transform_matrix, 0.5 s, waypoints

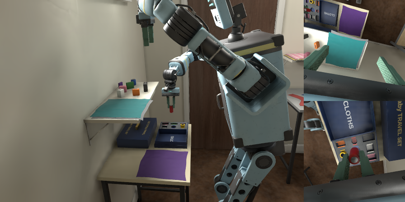R 374 -259 199, 0 9 -100, 100 0 0, 23. L 417 116 656, 0 0 -100, 0 100 0, 110. Base. Camera 230 1091 751, 18 -92 -35, -98 -17 -8
right matrix: 0.002 1.000 -0.001 0.374 0.996 -0.002 0.094 -0.259 0.094 -0.001 -0.996 0.199; gripper: 0.023
left matrix: -1.000 -0.001 0.001 0.417 -0.001 1.000 -0.001 0.116 -0.001 -0.001 -1.000 0.656; gripper: 0.110
base: 0.000 0.000 0.000

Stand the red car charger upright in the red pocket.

right matrix: 0.003 1.000 0.001 0.370 0.995 -0.003 0.095 -0.258 0.095 0.001 -0.995 0.101; gripper: 0.020
left matrix: -1.000 -0.001 0.001 0.416 -0.001 1.000 -0.001 0.115 -0.001 -0.001 -1.000 0.657
